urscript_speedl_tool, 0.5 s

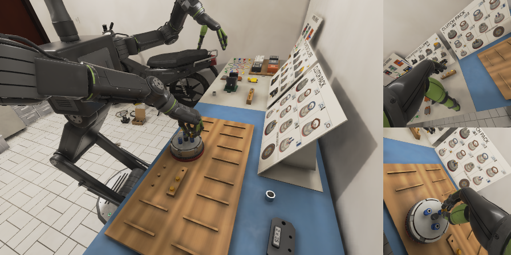R -30 400 496, 1 100 0, 99 -1 16, 4, tips 16 39 124, 24 57 126, 6 60 126, -10 40 62, -21 39 56. L 79 188 864, 0 100 0, -97 0 24, 96, tips 15 12 123, 21 -106 124, 4 -106 125, -13 -107 122, -28 -104 102. Base. Camera 505, -4 60 80, 100 7 0

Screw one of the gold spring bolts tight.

speedl(in_tool([0.003, 0.003, 0.002, 0.01, -0.01, 2.09]), a=5) # right
rq_move(255) # right
set_thumb([0.000, 0.008, -0.003]) # right
set_index([-0.001, -0.003, -0.001]) # right
set_middle([0.001, -0.002, 0.000]) # right
set_ring([0.000, 0.001, -0.006]) # right
set_little([-0.001, 0.001, -0.004]) # right
speedl(in_tool([-0.001, 0.000, 0.000, 0.00, 0.00, 0.00]), a=5) # left
rq_move(0) # left
set_thumb([0.000, 0.000, 0.000]) # left
set_index([0.000, 0.000, 0.000]) # left
set_middle([0.000, 0.000, 0.000]) # left
set_ring([0.000, 0.000, 0.000]) # left
set_little([0.000, 0.000, 0.000]) # left
set_base([0.000, 0.000, 0.000])
